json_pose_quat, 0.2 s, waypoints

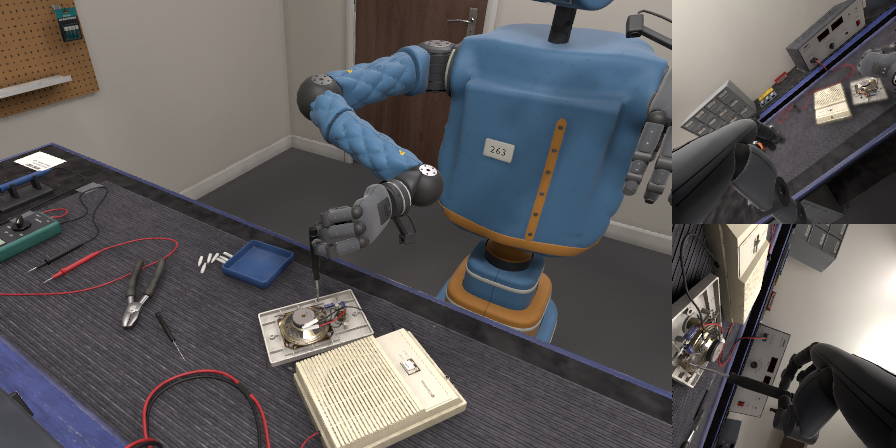R 655 -185 147, 59 -78 -21, 80 53 27, 0, tips 17 34 108, 25 55 109, 6 45 64, -14 43 56. L 439 202 280, 0 0 -100, -100 0 0, 96, tips 17 13 122, 29 -106 123, 6 -107 125, -18 -107 121. Camera 1105 159 548, -69 -46 -55, -55 83 0
{"right": {"position": [0.655, -0.185, 0.147], "rotation": [0.597, 0.440, 0.639, -0.202], "gripper": 0.000, "thumb": [0.017, 0.034, 0.108], "index": [0.025, 0.055, 0.109], "middle": [0.006, 0.045, 0.064], "ring": [-0.014, 0.043, 0.056]}, "left": {"position": [0.439, 0.202, 0.280], "rotation": [0.000, 0.708, -0.707, -0.001], "gripper": 0.096, "thumb": [0.017, 0.013, 0.122], "index": [0.029, -0.106, 0.123], "middle": [0.006, -0.107, 0.125], "ring": [-0.018, -0.107, 0.121]}}

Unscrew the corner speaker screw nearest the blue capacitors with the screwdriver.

{"right": {"position": [0.654, -0.185, 0.146], "rotation": [0.564, 0.513, 0.590, -0.266], "thumb": [0.020, 0.048, 0.101], "index": [0.024, 0.042, 0.099], "ring": [-0.013, 0.043, 0.056]}}
